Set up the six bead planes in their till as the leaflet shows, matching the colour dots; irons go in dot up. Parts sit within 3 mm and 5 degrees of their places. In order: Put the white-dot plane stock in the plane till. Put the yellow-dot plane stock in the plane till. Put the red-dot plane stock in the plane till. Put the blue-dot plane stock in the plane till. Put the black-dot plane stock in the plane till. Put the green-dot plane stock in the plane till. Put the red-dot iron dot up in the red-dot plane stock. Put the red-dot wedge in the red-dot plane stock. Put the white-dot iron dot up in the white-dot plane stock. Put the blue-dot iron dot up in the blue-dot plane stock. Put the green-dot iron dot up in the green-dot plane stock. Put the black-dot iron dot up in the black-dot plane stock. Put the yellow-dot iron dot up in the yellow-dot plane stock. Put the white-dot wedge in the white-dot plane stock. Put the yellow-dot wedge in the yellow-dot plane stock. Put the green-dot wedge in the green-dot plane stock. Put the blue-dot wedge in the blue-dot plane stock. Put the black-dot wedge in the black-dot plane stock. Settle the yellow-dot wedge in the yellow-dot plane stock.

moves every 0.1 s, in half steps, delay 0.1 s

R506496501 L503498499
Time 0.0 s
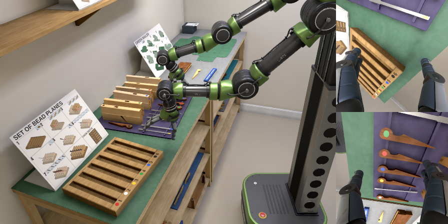C534 R500721635500600500400500508126t500425646i512574647m488574647e564635634 L475718536452588504588548493126t500575645i512426647m488426647e572656528

R506490501e497484501 L503492499
R507476499e496474500 L502478501e493474501
R509460500e502468501 L502460501e493460501
R509446500e500456500 L504448502e495450502
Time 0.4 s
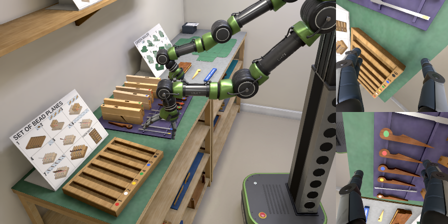C534 R500718635500600500400500508126t500425646i512574647m488574647e564632634 L474715536452588504588548493126t500575645i512426647m488426647e572653528

R509444500e500450500 L504446500e496446500
R509452500e491438500 L504454500e494444499
R509470500e489448500 L504472500e493458501
hold
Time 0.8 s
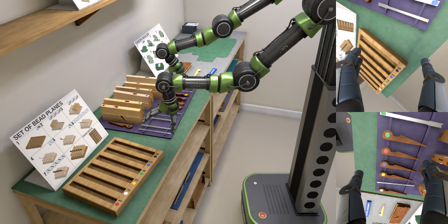C534 R500710634500600500400500508126t500425646i512574647m488574647e564624634 L475707536452588504588548493126t500575645i512426647m488426647e572645528

hold
hold
hold
hold
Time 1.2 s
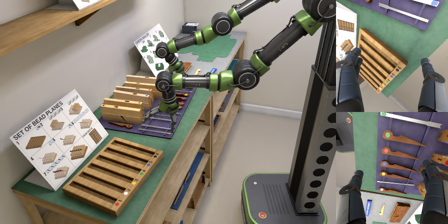C534 R500710634501600500400501508126t500425646i512574647m488574647e564623634 L474707536452588504588548493126t500575645i512426647m488426647e572644528

R493508501501502518500t500502500i500498500m500498500 L503476499501500507500t500497500i500503500m500503500
R482520501501502538500t500511500i500489500m500489500 L503456499501500512500t500489500i500511500m500511500
R485522500501502548500t500512500i500488500m500488500 L506440501502500516500t500488500i500512500m500512500
R494508499501502548500t500511499i500489499m500489499 L511436500501500518500t500489500i500511500m500511500
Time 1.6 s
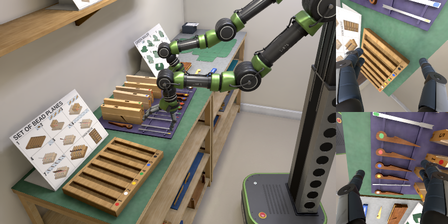C534 R497713635484599501402484509113t500434646i512564647m488564647e574637634 L474701536448585504585553493113t500566646i512436647m488436647e576647527

R506494501500502546500t500510499i500490499m500490499 L520446489499508517500t500489500i500511500m500511500
R520480500500502544500t500511500i500489500m500489500 L529460474495518515500t500489500i500511500m500511500
R533466499500504544500t500512500i500488500m500488500 L542478453487536514500t500489500i500511500m500511500
R545454498500504544500t500513500i500487500m500487500 L555490435480552515500t500489500i500511500m500511500
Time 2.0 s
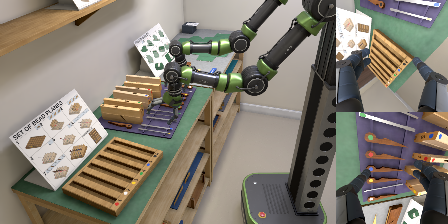C534 R498710635458591501410458510087t500447646i512551647m488551647e593654634 L479693532440580508578560484087t500553646i512448647m488448647e584653526

R555442498499502541500t500512500i500488500m500488500 L569494419475562511500t500489500i500511500m500511500
R562434499500502539500t500512500i500488500m500488500 L579492410471564507500t500489500i500511500m500511500
R564434500498506534500t500512500i500488500m500488500 L584488408468560499500t500489500i500512500m500512500
R562438503496512529500t500512500i500488500m500488500 L586486409466554494500t500489500i500512500m500512500
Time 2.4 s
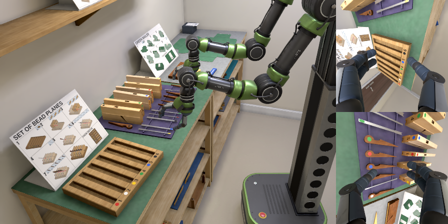C534 R508699634437578502423437512058t500462646i512537647m488537647e614664633 L491692517441579518561558447061t500540646i512461647m488461647e597661521

R555454509488528521500t500512500i500488500m500488500 L586484409465546489500t500488500i500512500m500512500
R546470514479548513500t500512500i500488500m500488500 L586482409465538485500t500495499i500503499m500503499
R540484518472560505500t500506500i500495500m500495500 L586482409468530484500t500498500i500502500m500502500
R536490522468564499500t500508498i500494499m500494499 L588482410468524484500t500496499i500503499m500503499
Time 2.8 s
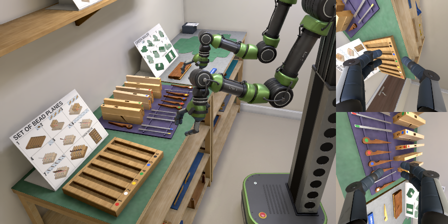C534 R516693636432572511435433536032t500475646i512524647m488524647e626667634 L507689500452586515548540422044t500531645i512470646m488470646e605664518

R537492525466562494500t500504500i500495500m500495500 L588482410470518484500t500487497i500510498m500510498
R541492527463562490500t500507498i500494499m500494499 L590482411470510484500t500499500i500501500m500501500
R542490529461562489500t500500501i500499501m500499501 L590482411472504485500t500493498i500506499m500506499
R542490529461560489500t500503499i500497499m500497499 L590482411473498488500t500504501i500498501m500498501
